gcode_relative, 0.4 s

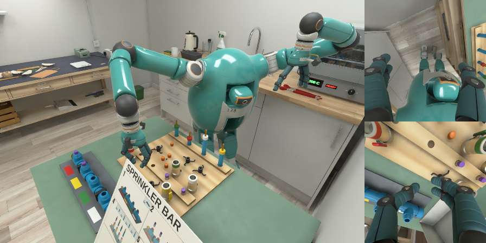R 335 -564 111, 4 4 -100, 55 83 5, 21, tips 0 -19 145, 12 19 147, -12 19 147. L 325 97 330, 0 0 -100, 0 -100 0, 126, tips 0 75 145, 12 -74 147, -12 -74 147. Base. Camera 899 -597 635, -79 29 -53, 34 94 2

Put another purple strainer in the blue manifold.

T1 G91 G1 X30.8 Y70.0 Z-8.2 A0.2 B-0.1 C-11.0 S21.6
